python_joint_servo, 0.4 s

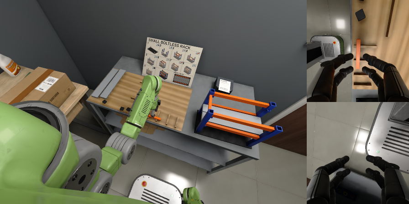R joints -20 -9 -11 53 151 45 95, 158 -220 516, -1 -21 -98, -31 93 -19, 40, tips 18 -28 147, 18 28 147, -18 28 147, -18 -28 147. L joints -3 -9 51 65 128 138 -49, 496 176 915, 0 0 -100, 100 0 0, 22, tips 19 19 146, 18 -19 146, -18 -19 146, -18 19 147. Torso joints 789. Base. Head 20 55. Camera 100 25 1625, 54 20 -82, 34 -94 0
right.servo_j([-0.350, -0.156, -0.193, 0.919, 2.628, 0.784, 1.653])
right.gripper.move(0.040)
right.move_thumb(0.018, -0.028, 0.147)
right.move_index(0.018, 0.028, 0.147)
right.move_middle(-0.018, 0.028, 0.147)
right.move_ring(-0.018, -0.028, 0.147)
left.servo_j([-0.051, -0.153, 0.895, 1.135, 2.231, 2.402, -0.864])
left.gripper.move(0.022)
left.move_thumb(0.019, 0.019, 0.146)
left.move_index(0.018, -0.019, 0.146)
left.move_middle(-0.018, -0.019, 0.146)
left.move_ring(-0.018, 0.019, 0.147)
torso.move(0.789)
base.move(0.000, 0.000, 0.000)
head.move(0.348, 0.958)

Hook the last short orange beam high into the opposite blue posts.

left.servo_j([-0.054, -0.147, 0.878, 1.136, 2.242, 2.382, -0.852])
left.move_index(0.018, -0.018, 0.146)
left.move_middle(-0.018, -0.018, 0.146)
